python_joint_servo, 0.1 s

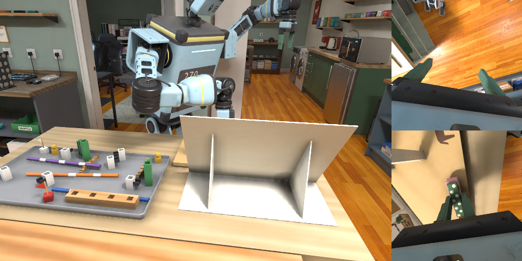R joints 88 43 -84 122 65 -94 43, 407 -178 911, 12 -8 -99, -57 81 -13, 23. L joints 20 119 18 109 124 -98 25, 347 430 1230, 0 0 -100, 0 100 0, 110. Torso joints 470. Base. Camera 943 -937 1339, -62 68 -40, 74 68 1
right.servo_j([1.533, 0.748, -1.467, 2.124, 1.142, -1.637, 0.742])
right.gripper.move(0.023)
left.servo_j([0.348, 2.082, 0.320, 1.897, 2.173, -1.702, 0.444])
left.gripper.move(0.110)
torso.move(0.470)
base.move(0.000, 0.000, 0.000)

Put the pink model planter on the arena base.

right.servo_j([1.517, 0.762, -1.441, 2.069, 1.222, -1.597, 0.675])
right.gripper.move(0.000)
left.servo_j([0.350, 2.081, 0.319, 1.898, 2.172, -1.703, 0.445])
